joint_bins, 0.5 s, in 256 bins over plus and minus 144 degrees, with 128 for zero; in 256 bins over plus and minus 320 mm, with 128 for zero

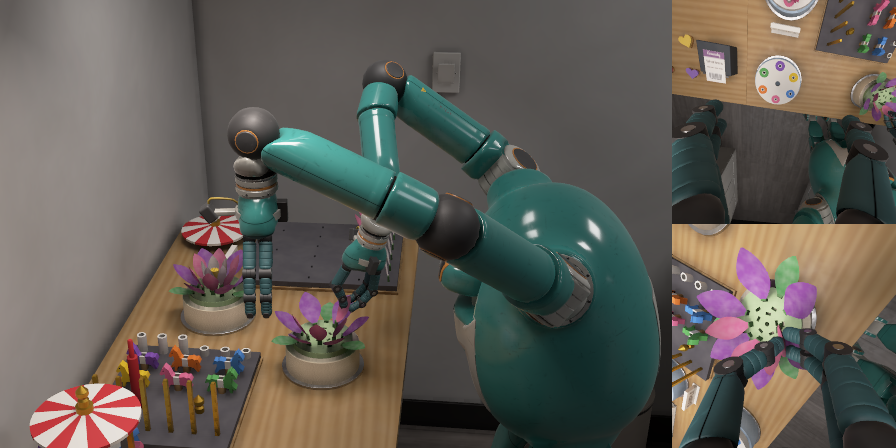R joints 134 45 -107 127 -87 62 83, 370 -49 148, 31 -6 -95, -88 -39 -27, 0, tips 0 -7 145, 12 7 146, -12 7 146. L joints 140 67 -109 52 -60 114 -79, 489 375 440, 0 1 -100, 0 -100 -1, 126, tips 0 75 145, 12 -74 147, -12 -74 147. Torso joints 475. Base. Camera 344 1600 1148, 2 -89 -45, -100 -2 -2

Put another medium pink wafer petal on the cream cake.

127 127 128 128 127 128 130 0 128 128 128 128 128 128 128 128 128 128 128 128 128 128 128 128 255 128 128 128 128 128 128 128 128 128 128 128 128 128
